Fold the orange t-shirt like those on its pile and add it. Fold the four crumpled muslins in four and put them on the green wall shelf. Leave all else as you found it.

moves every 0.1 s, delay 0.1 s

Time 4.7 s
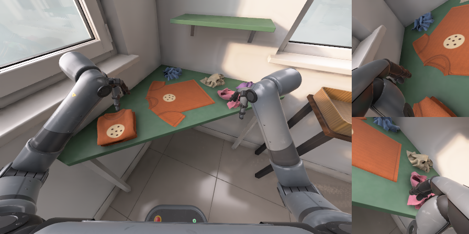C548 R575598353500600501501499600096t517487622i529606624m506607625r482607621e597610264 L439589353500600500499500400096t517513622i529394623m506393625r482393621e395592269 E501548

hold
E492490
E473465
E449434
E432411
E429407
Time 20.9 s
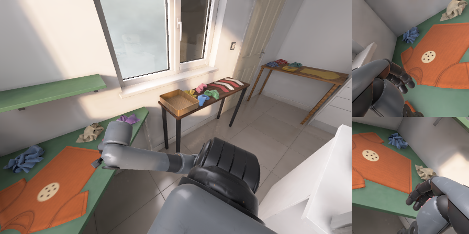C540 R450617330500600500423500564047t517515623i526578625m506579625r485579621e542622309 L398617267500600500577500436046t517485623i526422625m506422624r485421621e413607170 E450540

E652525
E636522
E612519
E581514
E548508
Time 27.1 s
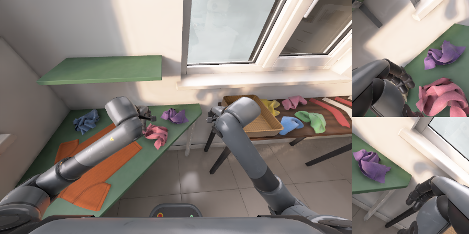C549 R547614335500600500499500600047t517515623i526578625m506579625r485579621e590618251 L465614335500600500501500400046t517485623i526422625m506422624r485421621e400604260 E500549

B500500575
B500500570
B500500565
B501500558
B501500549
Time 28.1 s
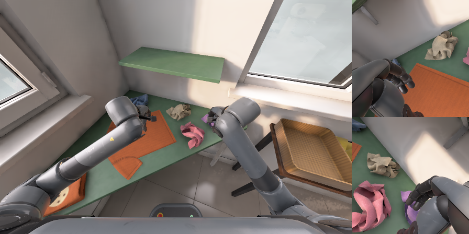C549 R547614335500600500499500600047t517515623i526578625m506579625r485579621e591618251 L466614335500600500501500400046t517485623i526422625m506422624r485421621e401604261 E500549

B495500516
R500500500 L500500500 B490500533
R498499498 L498499498 B486499549
L497499497 B483499560
R498499499 B481499567
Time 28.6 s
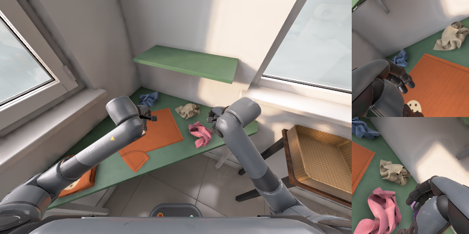C549 R547614335500600500499500600047t517515623i526578625m506579625r485579621e591618251 L466614335500600500501500400046t517485623i526422625m506422624r485421621e401604261 E500549

L499500499 B480499568
B480499567
B482499561
R500500500 L501499500 B485499551
B489499537
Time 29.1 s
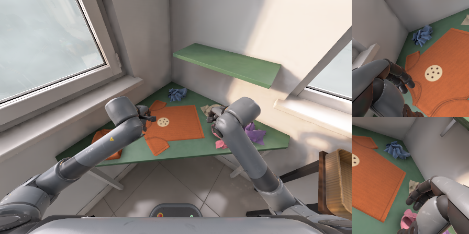C549 R547613336500600500499500600047t517515623i526578625m506579625r485579621e591618252 L465614335500600500501500400046t517485623i526422625m506422624r485421621e401604261 E500549

R502501501 B493500521
L502501502
hold
L501500501
R500500500
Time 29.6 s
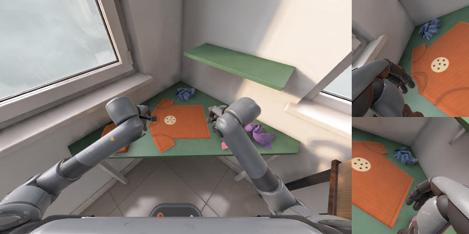C549 R547614335500600500499500600047t517515623i526578625m506579625r485579621e590618251 L466614335500600500501500400046t517485623i526422625m506422624r485421621e401604261 E500549

hold
hold
hold
R500503505 L500503504
R500507510 L500507509
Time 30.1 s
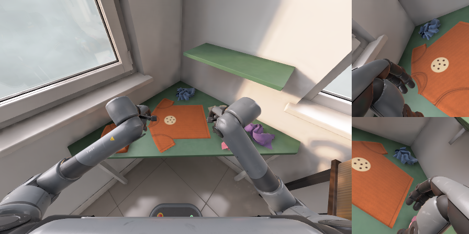C549 R547614336500600500499500600047t517515623i526578625m506579625r485579621e590618251 L466614336500600500501500400046t517485623i526422625m506422624r485421621e401604261 E500549

R500512516 L501512515
R501517520 L501517519
R501521523 L501521521
R501525525 L501524522
R501527524 L501526521
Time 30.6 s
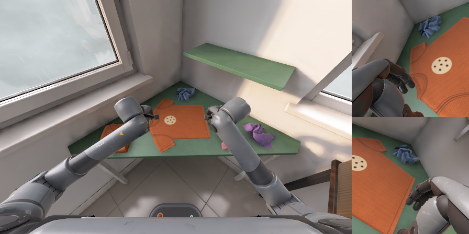C549 R547624347500600500499500600047t517515623i526578625m506579625r485579621e589618254 L466624345500600499501499400046t517485623i526422625m506422624r485421621e403605263 E500549

R501528521 L501528519
R501528518 L501529517
R501529516 L501529515
R501530514 L501530512
R501530511 L501530510
